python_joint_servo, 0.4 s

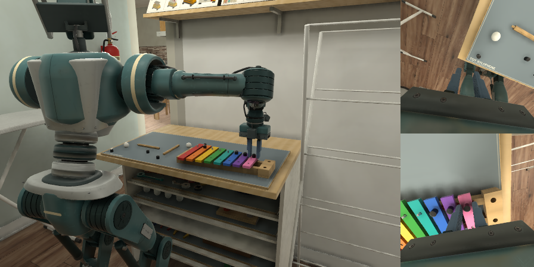R joints 68 94 -87 104 -93 72 22, 332 -507 65, 0 0 -100, -19 -98 0, 24. L joints 72 59 -77 135 -99 94 -106, 318 202 129, 0 0 -100, 0 -100 0, 28. Torso joints 352. Base. Camera -698 -621 460, 91 30 -29, 30 -95 -2
right.servo_j([1.194, 1.639, -1.521, 1.817, -1.631, 1.251, 0.384])
right.gripper.move(0.024)
left.servo_j([1.255, 1.035, -1.349, 2.353, -1.720, 1.643, -1.849])
left.gripper.move(0.028)
torso.move(0.352)
base.move(0.000, 0.000, 0.000)

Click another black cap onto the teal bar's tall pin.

right.servo_j([1.215, 1.641, -1.482, 1.833, -1.619, 1.319, 0.394])
right.gripper.move(0.028)
